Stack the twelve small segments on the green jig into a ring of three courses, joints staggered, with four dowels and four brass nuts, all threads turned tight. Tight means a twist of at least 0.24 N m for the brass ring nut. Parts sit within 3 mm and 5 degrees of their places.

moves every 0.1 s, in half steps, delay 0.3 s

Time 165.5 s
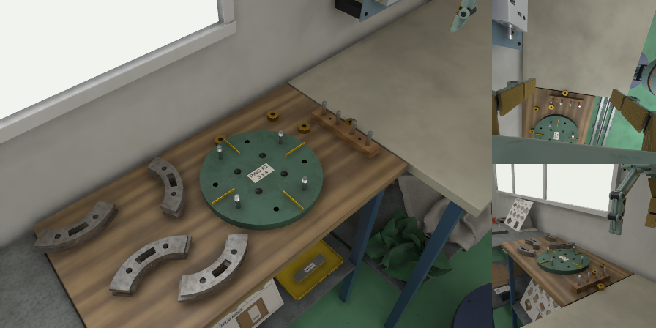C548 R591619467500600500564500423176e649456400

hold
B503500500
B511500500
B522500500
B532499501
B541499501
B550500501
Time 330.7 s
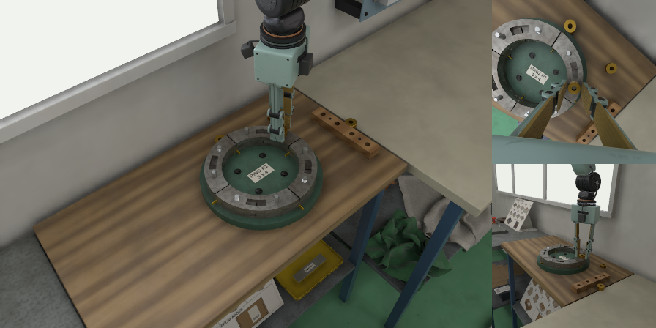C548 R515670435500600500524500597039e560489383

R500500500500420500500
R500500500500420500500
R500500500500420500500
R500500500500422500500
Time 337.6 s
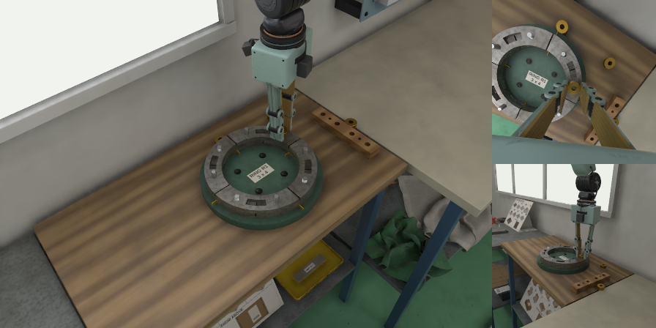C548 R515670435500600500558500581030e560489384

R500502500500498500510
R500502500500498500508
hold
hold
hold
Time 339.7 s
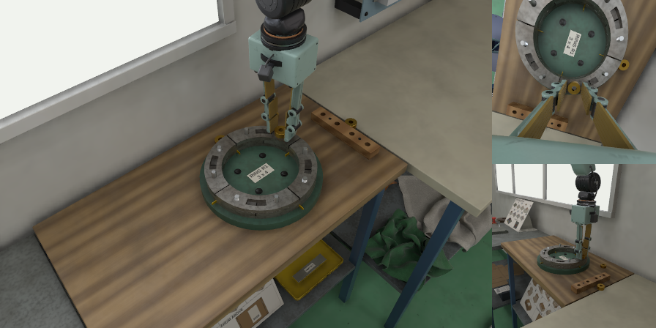C548 R515670435500600500413500550039e560489384

R500500500500420500500
R500498500500422500500
R500500500500422500500
R501500502500420500500
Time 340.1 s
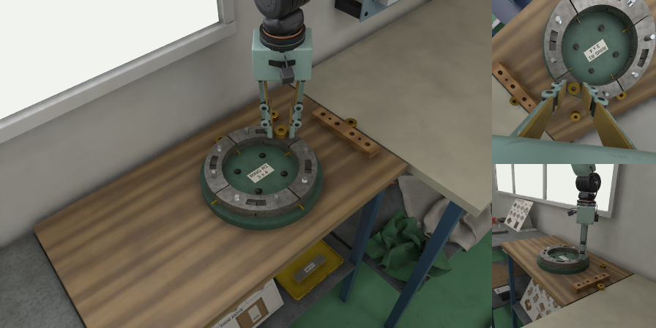C548 R515671435500600500400500491039e560489384

R501500502500420500500
R500500500500420500500
R500500500500420500500
R500500500500420500500
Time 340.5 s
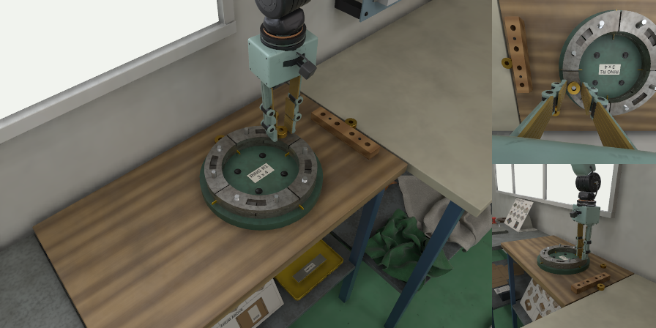C548 R515670435500600500423500436039e560489384

R500500500500420500500
R500500500500420500500
R500500500500420500500
R500500500500420500500
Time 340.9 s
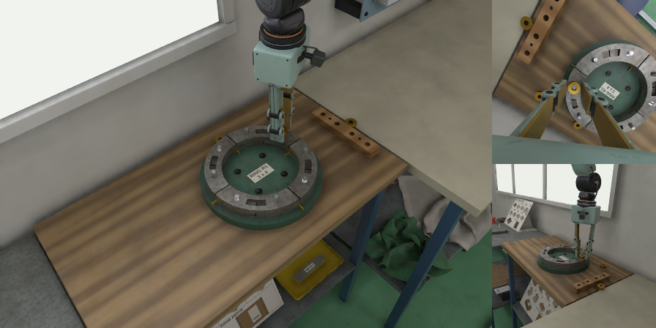C548 R515670435500600500474500403039e560489384

R500500500500420500500
R500500500500426500500
R500500500500436500500
R500500500500450500500
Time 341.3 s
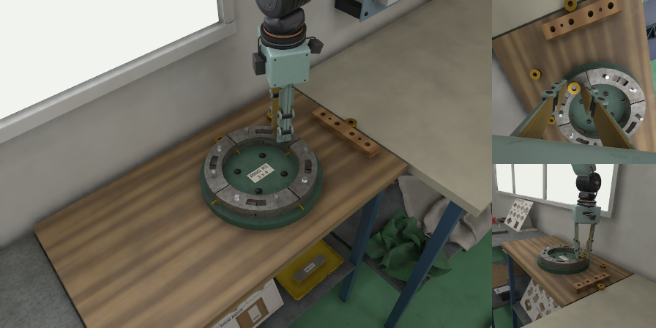C548 R515670435500600500535500406039e560489384

R500500500500476500500
R500500500500494500500
hold
R500500500
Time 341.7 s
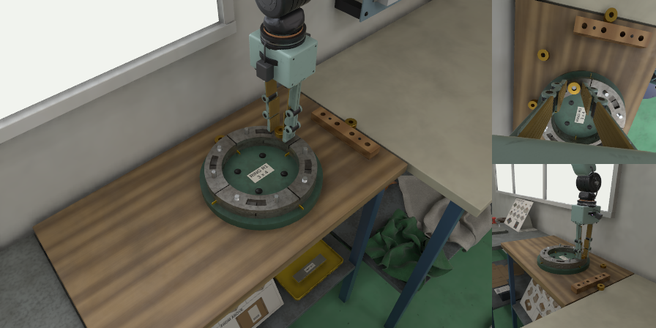C548 R515670435500600500571500430039e560489384

R500500500500502500484
hold
R500500500
hold
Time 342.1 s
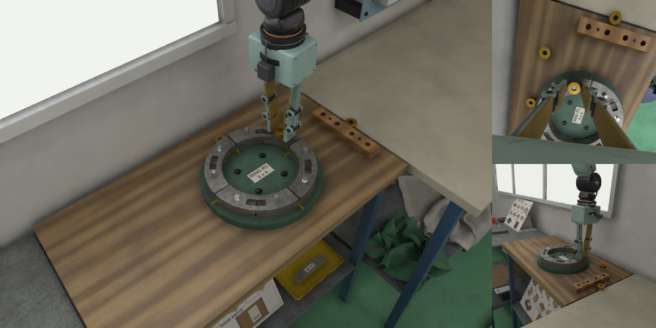C548 R515670435500600500572500430037e560489384

R500500500500508500500
R500500500500530500500
R500500500500552500500
R500500500500568500500
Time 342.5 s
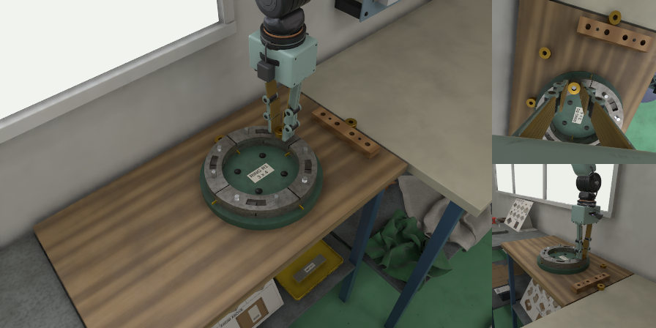C548 R515670435500600500570500428031e560489384

R500500500500576500500
R500500500500580500500
R500500500500580500500
R500500500500580500500
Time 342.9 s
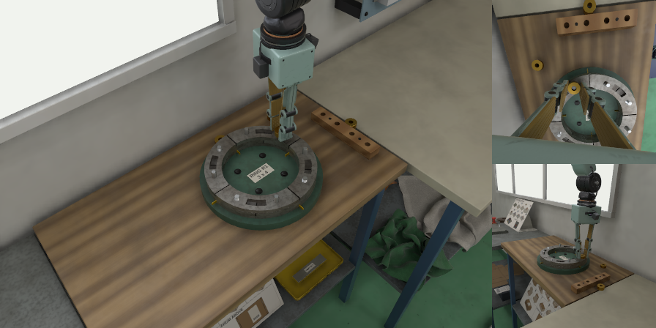C548 R515670435500600500529500404031e560489384

R500500500500580500500
R500500500500580500500
R500500500500580500500
R500500500500580500500
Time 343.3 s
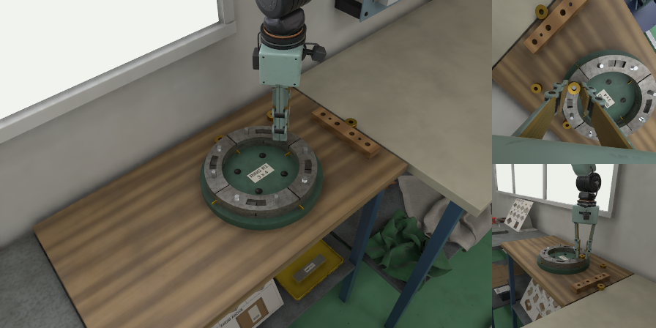C548 R515671435500600500468500405031e560489384

R500500500500580500500
R500500500500580500500
R500500500500580500500
R500500500500580500500
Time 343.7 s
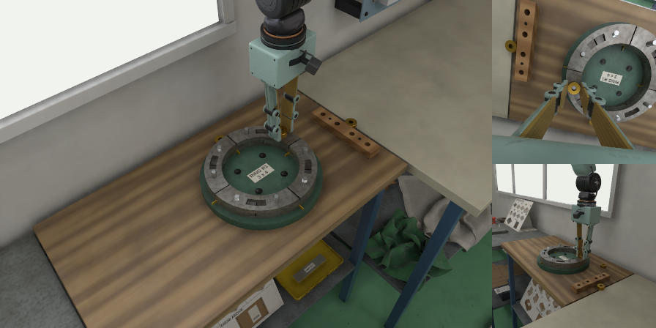C548 R515671435500600500419500441031e560489384

R500500500500580500500
R500500500500580500500
R500500500500580500500
R500500500500580500500
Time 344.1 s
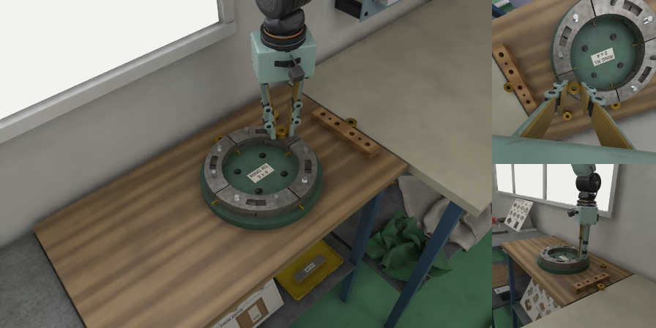C548 R515671435500600500400500498031e560489384

R500500500500580500500
R500500500500580500500
R500500500500580500500
R500500500500580500500
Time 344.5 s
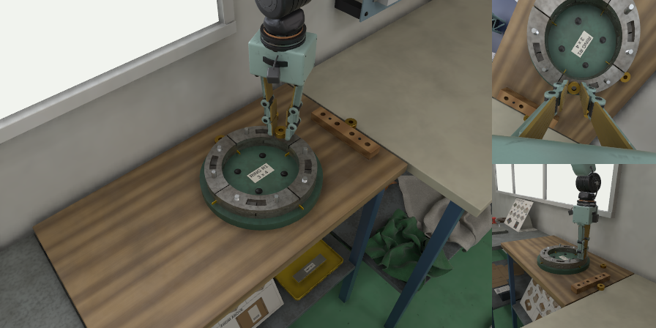C548 R515671435500600500417500556031e560489384

R500500500500580500500
R500500500500580500500
R500500500500578500500
R500500500500580500500
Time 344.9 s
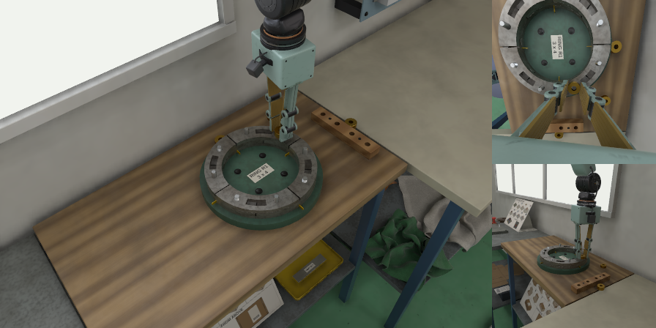C548 R515671435500600500464500593031e560489384

R500500500500580500500
R500500500500580500500
R500500500500570500500
R500500500500558500500
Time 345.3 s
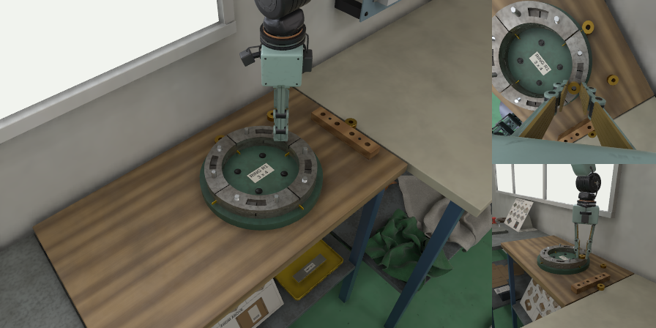C548 R515671435500600500523500597031e560489384

R500500500500534500500
R500500500500512500500
hold
hold
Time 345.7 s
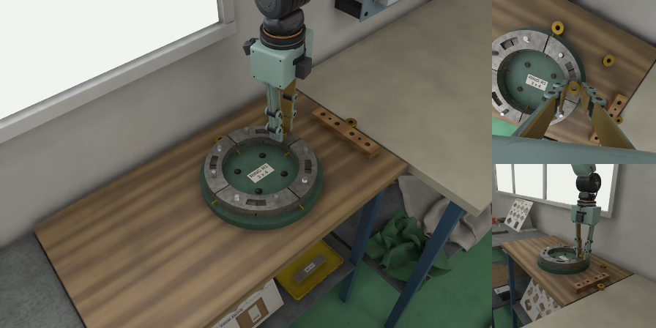C548 R515671435500600500560500580031e560489384

R500500500500502500521
hold
hold
hold
hold
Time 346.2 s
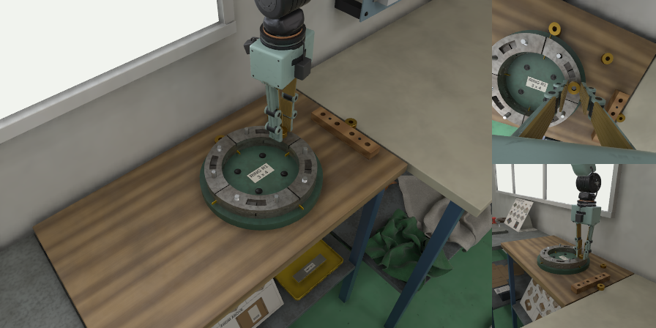C548 R515671435500600500561500579035e560489384

hold
R500494500500498500500
R500482500
R499470503500488500500
R500466506500468500500
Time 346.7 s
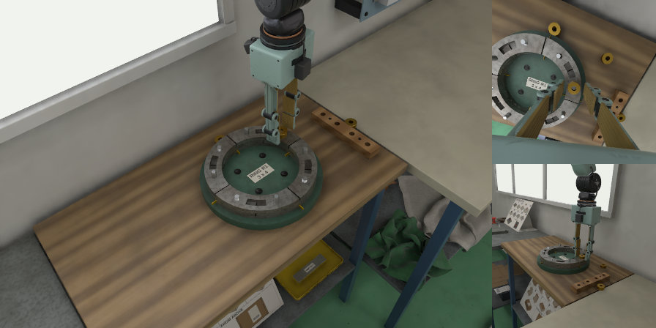C548 R515671435500600500561500579052e560489384

R500474513500448500500
R499486517500432500500
R497498518500424500500
R497502518500422500500
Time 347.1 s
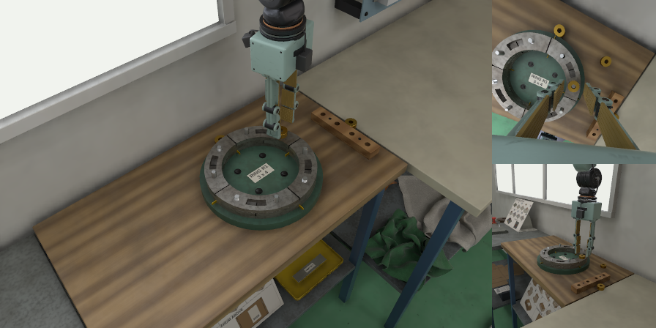C548 R515664436500600500547500588052e563486382

R498500520500422500500
R498500520500422500500
R497500518500422500500
R497500518500420500500
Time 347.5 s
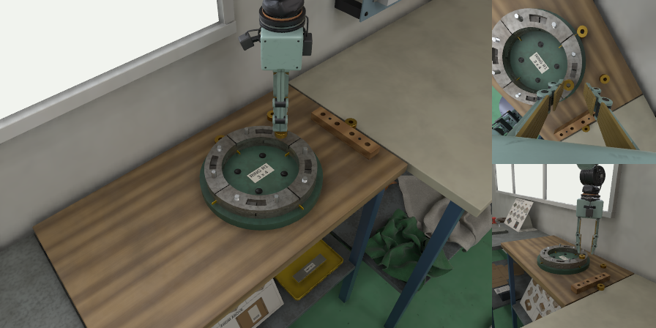C548 R515664440500600500491500600052e563487384

R498500520500420500500
R498502520502422499500
R497500518502422499500
R497500518500422500500
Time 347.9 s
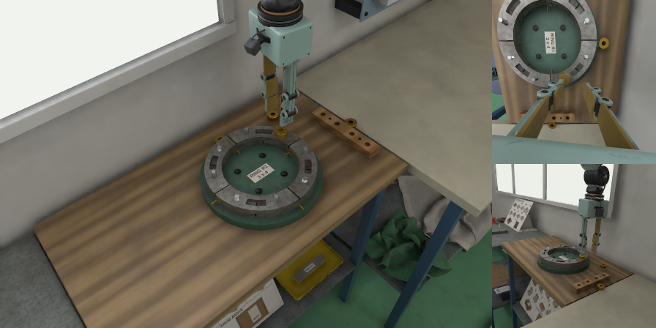C548 R514663444500600499436501577052e563489386

R500500519500422500500
R500500519501422502500
R497500518501422502500
R498500520500422500500
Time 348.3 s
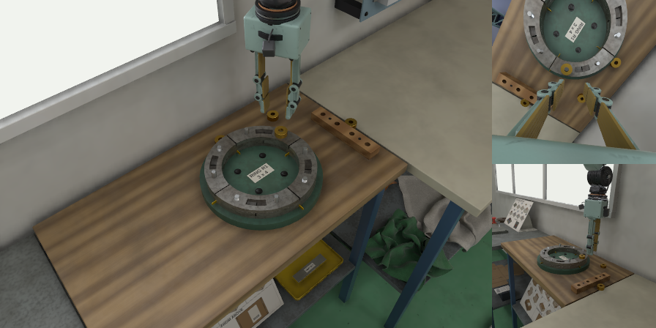C548 R514664448501600499404501528052e563491388

R497502518500420500500
R497500518500422500500
R497500518503422501500
R498500520503422501500
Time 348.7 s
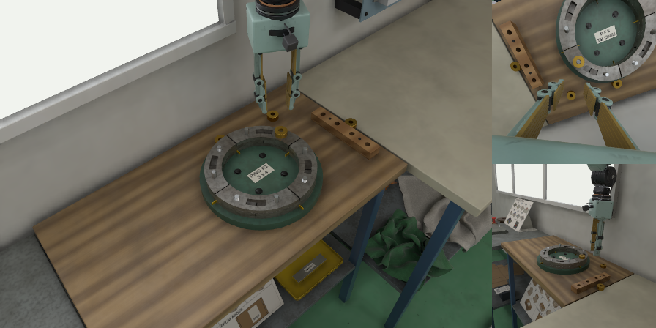C548 R513664452500600499405500468052e563492390

R498500520500422500500
R498500520500422500500
R497500518500420500500
R499500517503422501500
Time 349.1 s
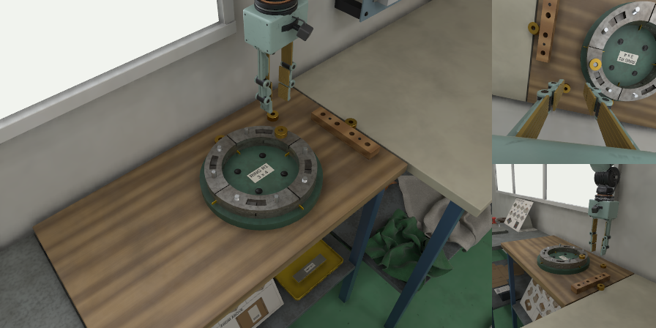C548 R513664456500600500440500420052e563494392

R498502520503422501500
R500502519500422500500
R497504518500422500500
R497516518500428500500
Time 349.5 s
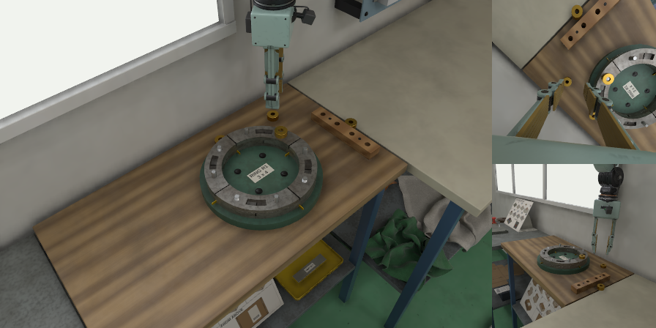C548 R512664460500600500496500400052e563496394

R498534513502444499500
R499550509502464499500
R499550503501482502500
R500536500
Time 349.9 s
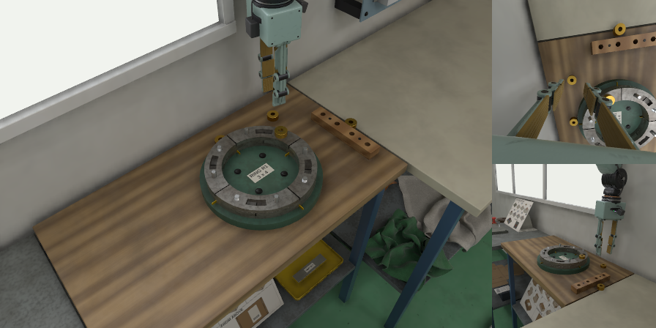C548 R512666464500600499550499413052e562500397

R502522499
R500512500
hold
hold
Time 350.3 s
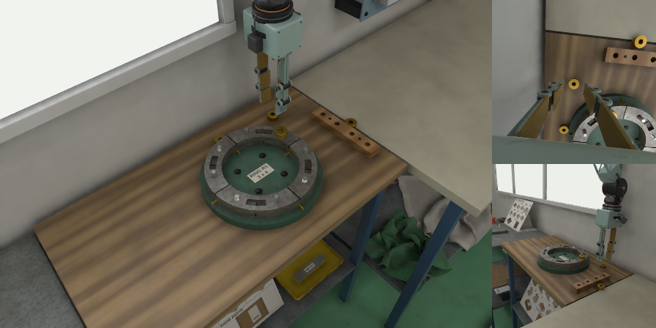C548 R512675464500600499560499420052e560505400

hold
R500510500
R500522500
R500530500
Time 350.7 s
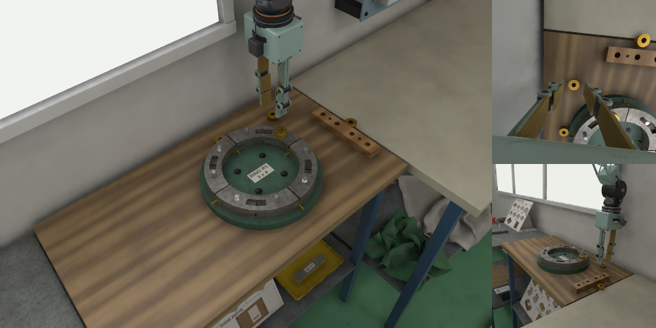C548 R512676465500600500560500420052e560505400

R500528500
R498522501
R500514500
R500504500
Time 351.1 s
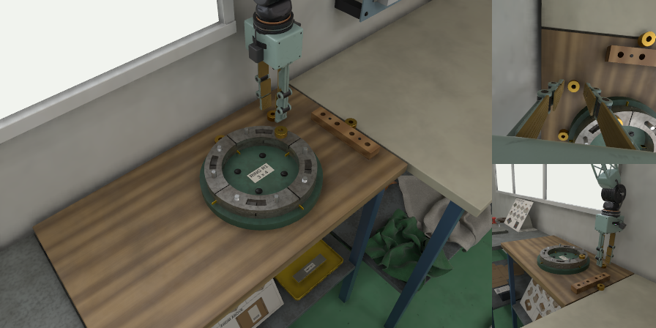C548 R512682465500600500560500420052e558508402

hold
hold
hold
R500500500500500500460
R500500500500500500460
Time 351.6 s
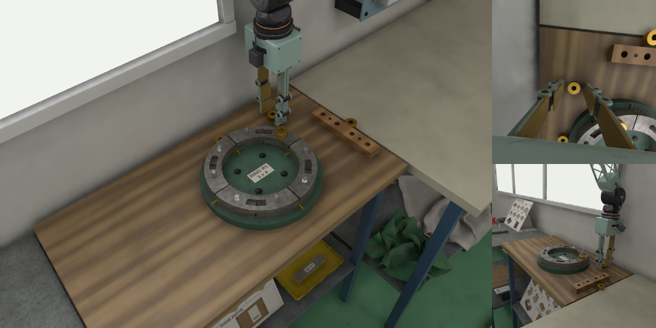C548 R512683465500600500560500420052e558509403

R500500500500500500460
R500500500500500500460
R500500500500500500468
hold
hold
